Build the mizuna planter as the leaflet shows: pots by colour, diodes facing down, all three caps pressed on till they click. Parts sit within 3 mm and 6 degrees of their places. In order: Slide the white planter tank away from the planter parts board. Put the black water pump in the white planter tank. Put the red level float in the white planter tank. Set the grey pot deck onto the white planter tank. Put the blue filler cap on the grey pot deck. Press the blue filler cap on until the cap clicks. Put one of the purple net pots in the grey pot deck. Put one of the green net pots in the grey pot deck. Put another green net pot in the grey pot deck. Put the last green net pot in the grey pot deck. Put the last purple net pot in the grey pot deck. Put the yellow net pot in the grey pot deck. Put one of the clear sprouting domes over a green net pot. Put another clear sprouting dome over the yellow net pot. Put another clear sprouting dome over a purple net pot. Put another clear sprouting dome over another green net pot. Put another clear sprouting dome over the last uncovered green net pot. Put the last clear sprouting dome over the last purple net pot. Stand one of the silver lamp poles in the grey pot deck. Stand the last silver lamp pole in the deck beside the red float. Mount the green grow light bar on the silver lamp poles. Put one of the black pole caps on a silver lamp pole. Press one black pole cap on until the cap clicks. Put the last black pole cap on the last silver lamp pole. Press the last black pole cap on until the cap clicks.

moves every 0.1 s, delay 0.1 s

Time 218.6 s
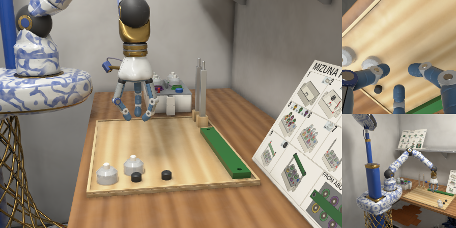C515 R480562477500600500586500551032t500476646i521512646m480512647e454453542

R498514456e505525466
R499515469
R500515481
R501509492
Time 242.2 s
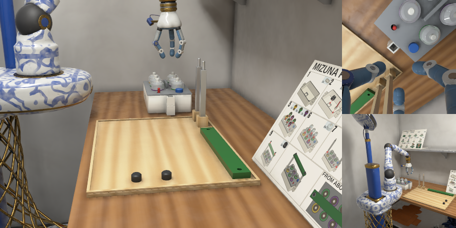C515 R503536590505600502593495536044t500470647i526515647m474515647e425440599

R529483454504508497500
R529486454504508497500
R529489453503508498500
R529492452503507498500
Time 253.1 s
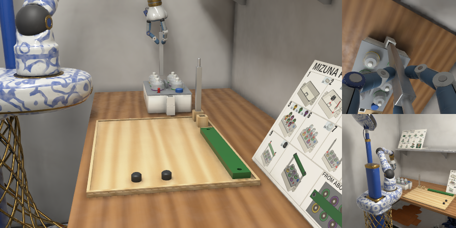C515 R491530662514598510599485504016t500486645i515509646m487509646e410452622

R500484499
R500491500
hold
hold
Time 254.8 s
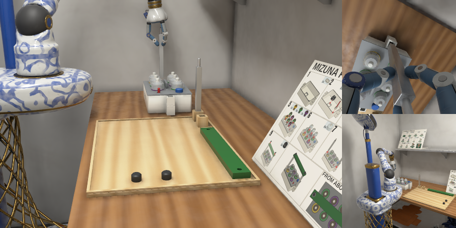C515 R491534663514599507599485505016t500486646i515509646m487508646e410454623

R500507500
R500508499
R500508499
R500506500e500504504
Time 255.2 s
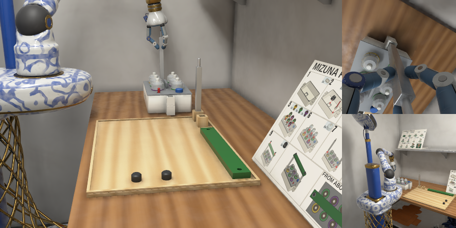C515 R491537663515599507599485505016t500486646i515509646m487508646e410454623

R501505500e500504504
R500503500
Rm520492489
Ri479493489
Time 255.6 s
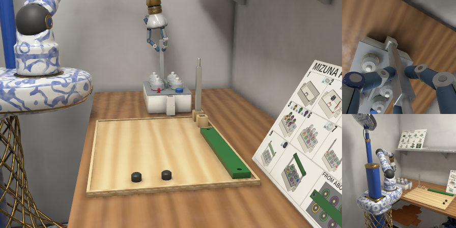C515 R491539663515599507599485505016t500486646i515509646m487508646e410456625

hold
R500500500
R500505500
R500510500
R501512500
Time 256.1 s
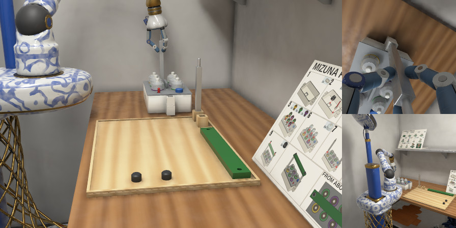C515 R491541663515599507599485505016t500486646i515509646m487509646e410456625

R500512499
R500510499
R500507500
R500503500
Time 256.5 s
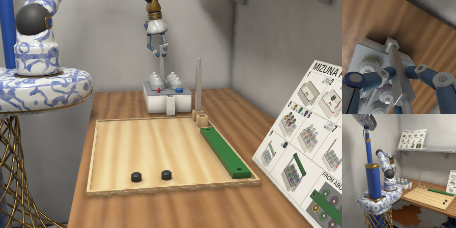C515 R491546663515599507599485505016t500486646i515509646m486509646e411458626

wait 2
Rt500506497i484494492m515494492
Rt500502499i494498498m505498498
Rt500499500i501500500m499500500
R500501500t500499500i501501500m499501500
Rt500498500i501501500m499501500
Rt500497500i501501500m499501500
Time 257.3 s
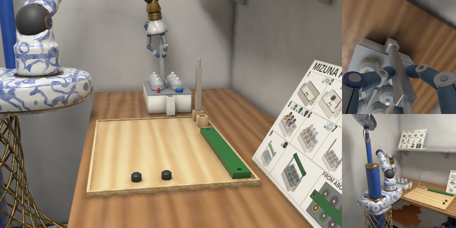C515 R491546663515599507599485505020t500485646i517510647m485509647e411458626

Rt500493500i505503500m495503500
Rt500488501i511506500m489506500
Ri509504500m491505500
Ri505502500m494503500
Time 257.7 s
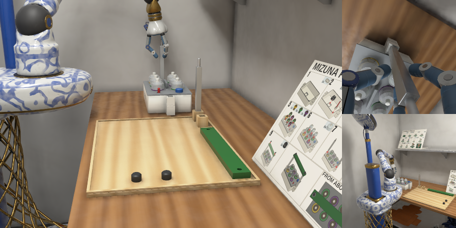C515 R491546663515599507599485505035t500475646i523514647m478513647e411458626

Rt500497500
hold
hold
hold
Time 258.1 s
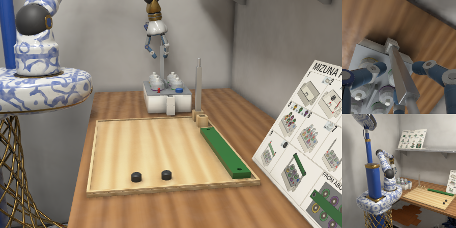C515 R491546663515599507599485505043t500471647i526515647m475515647e411458626

hold
hold
hold
hold
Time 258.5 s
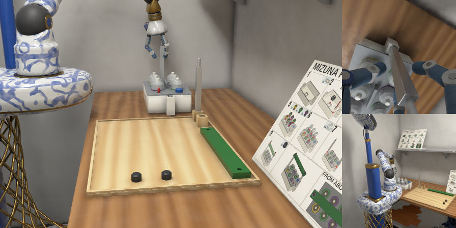C515 R491546663515599507599485505043t500471647i526515647m475515647e411458626

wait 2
R500490500t500499500m499500500
R500480500
R499468499
R500460497e496488492
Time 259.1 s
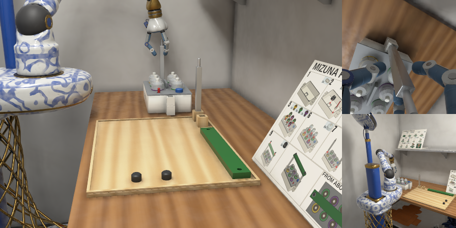C515 R491542663515599507599485505044t500470647i526515647m474515647e411456625

R504457488500504501500e497487489
R508462477500508501500e500486487
R513473464501513501500e503487486
R516484455501517502500e505489488
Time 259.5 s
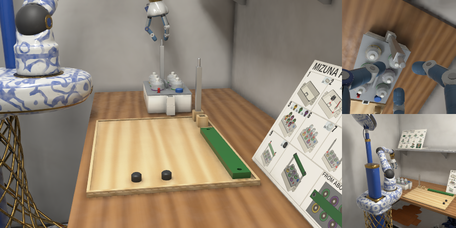C515 R492525658515599507599485500044t500470647i526515647m474515647e410450620

R517492453501518502500e507492490
R517495455500519501500e507495492
R515497458500519501500e507498494
R514498459500519501500
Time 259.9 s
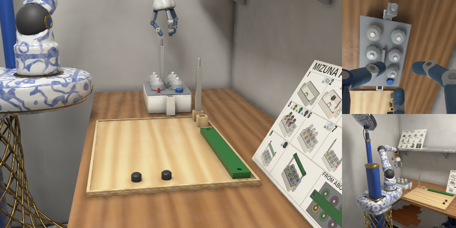C515 R499520639515599505596487474044t500470647i526515647m474515647e412446615

R514499461500519501500
R514499462501519500500
R513500463501519500500
R513501463500519500500
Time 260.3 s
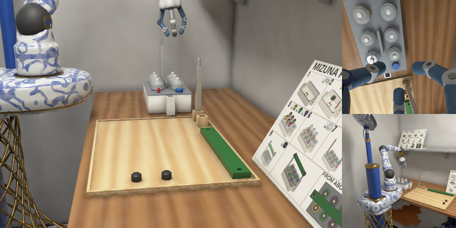C515 R506520622515599502585489448044t500470647i526515647m474515647e416446613

R514501463500520500500e513506500
R514502463501519500500e514506499
R514503462501519500500
R514503461500519500500
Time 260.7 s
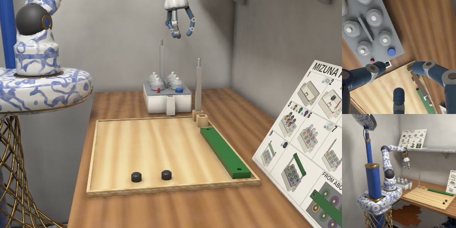C515 R511520606514599499566490426044t500470647i526515647m474515647e422447612

R514504460500519499500
R514505459501519499500
R515507457501519499500e522510494
R517510455500519499500
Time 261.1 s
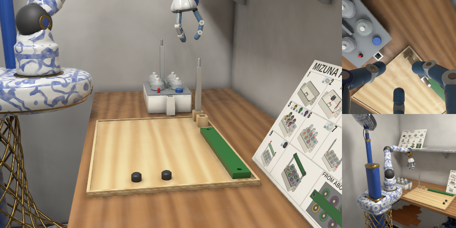C515 R517522588514599496543491410044t500470647i526515647m474515647e430450609

R516514457500517499500
R514516461500514498500
R510517472500509498500
R506516484500505499500
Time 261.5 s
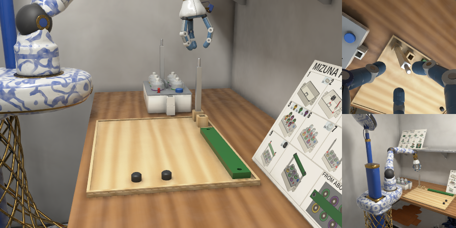C515 R524528570514599494519491402044t500470647i526515647m474515647e441455604

R502510493
hold
hold
hold
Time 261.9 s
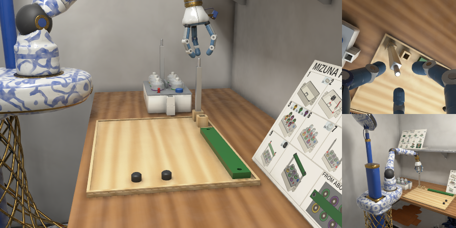C515 R526532566514599493514491401044t500470647i526515647m474515647e444457603

R498506498
R497513496500499500500
R498521497500498500500e503507504
R499527498499497499500
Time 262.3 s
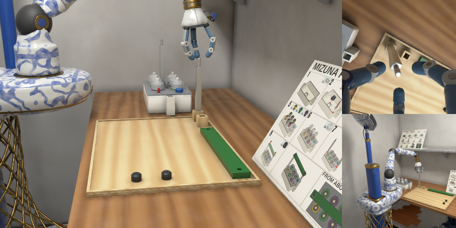C515 R525535565514599493515491402044t500470647i526515647m474515647e444457603

R499530500499497500500
R499528500500497500500
R500523500
R500517500
